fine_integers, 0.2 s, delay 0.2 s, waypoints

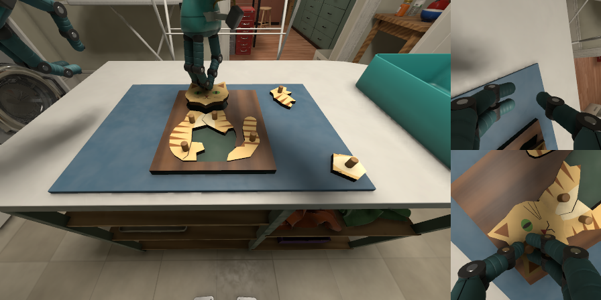R 538 42 72, -7 -1 -100, -84 54 6, 1, tips 0 -10 145, 12 8 147, -12 8 147. L 499 286 141, 60 1 -80, 76 -30 57, 26, tips 0 22 146, 12 -21 147, -12 -21 147. Base. Head 0 50. Camera 185 0 239, 64 0 -77, 0 -100 0
53789,4152,7202,14844,-26965,-435,86,0,-985,14513,1151,788,14668,-1151,835,14652,49888,28594,14069,21535,15830,7310,2607,0,2198,14593,1151,-2121,14671,-1151,-2118,14672,0,0,0,-14,8733

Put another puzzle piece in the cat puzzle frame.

53989,4152,7002,14682,-26743,-893,40,0,-582,14364,1151,434,14511,-1151,483,14520,49815,28563,14064,21534,15828,7312,2637,0,2207,14591,1151,-2116,14679,-1152,-2203,14652,-29,-16,2,-14,8733
